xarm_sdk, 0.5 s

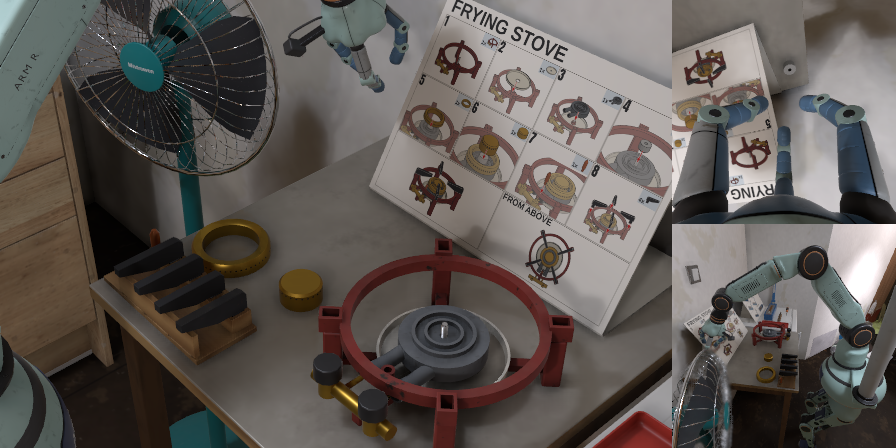R 614 269 179, 42 12 -90, 43 85 31, 41, tips 0 -29 147, 25 14 147, -24 14 147. Base. Camera 4 -892 909, 34 72 -61, 90 -43 -1
arm.set_servo_cartesian([614.1, 268.8, 179.0, 160.8, 17.4, 147.2])
arm.set_gripper_position(246)
arm.move_thumb(0.0, -28.9, 146.7)
arm.move_index(25.0, 14.0, 147.0)
arm.move_middle(-24.4, 14.1, 146.8)
base.move(0.0, 0.0, 0.0)

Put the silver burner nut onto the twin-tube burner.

arm.set_servo_cartesian([659.6, 313.4, 124.7, 169.3, 12.6, 137.0])
arm.set_gripper_position(252)
arm.move_thumb(0.0, -29.0, 146.8)
arm.move_index(25.3, 14.0, 147.1)
arm.move_middle(-24.8, 14.1, 146.9)
